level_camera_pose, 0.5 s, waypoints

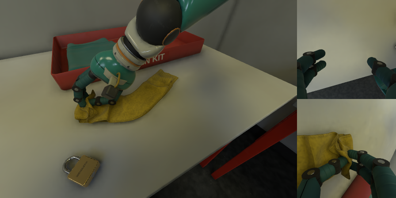R -147 216 209, -70 71 -6, -71 -70 -7, 0, tips 0 -6 143, 12 9 146, -12 7 145. L -371 59 20, -2 98 18, 99 -1 15, 78, tips 0 48 146, 12 -47 147, -12 -47 147. Base. Head -40 45. Camera 1046, 0 71 71, 100 0 0
R463554302430571494429430493000t500500500i500500500m500500500 L407515255498598518599499515078t500500500i500500500m500500500 B500500500 E500500

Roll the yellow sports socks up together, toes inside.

R463554302443582495418443492000t500505498i500493497m500495498
